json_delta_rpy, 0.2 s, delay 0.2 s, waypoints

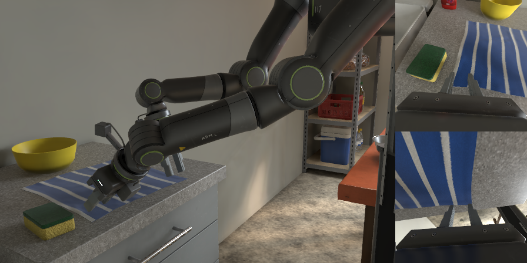R 529 -67 32, -24 29 -93, -77 -63 0, 32. L 713 93 32, 52 -49 -70, -68 -73 0, 32. Camera 635 858 351, -17 -96 -23, -98 19 -3

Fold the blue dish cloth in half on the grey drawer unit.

{"right": {"position": {"x": -3.4, "y": 5.4, "z": -17.3}, "rotation": {"roll": 0.3, "pitch": -0.1, "yaw": 0.3}}, "left": {"position": {"x": 0.4, "y": 1.0, "z": -18.5}, "rotation": {"roll": -0.3, "pitch": 0.5, "yaw": -0.2}}}
